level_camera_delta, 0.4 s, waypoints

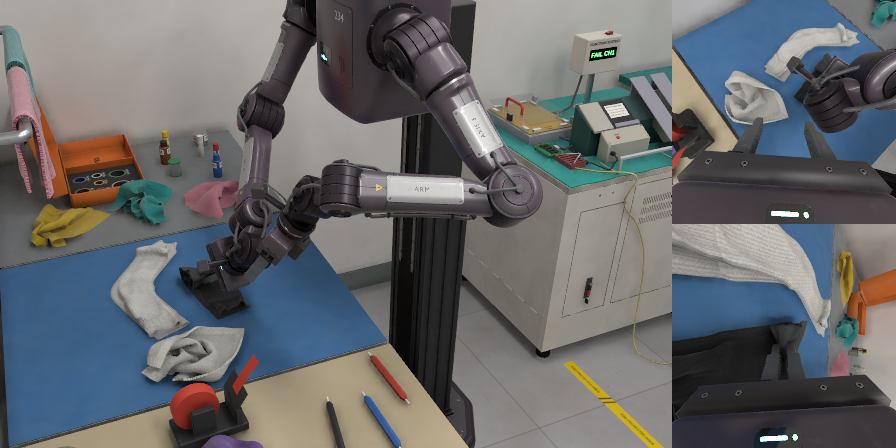R -291 928 1372, -60 63 50, -36 -77 53, 8. L -151 779 1185, -54 81 20, 35 0 94, 59. Base. Camera 1744, 0 50 86, 100 1 0

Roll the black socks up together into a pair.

R500500500500501500515 L500500500500499500500 B500500500
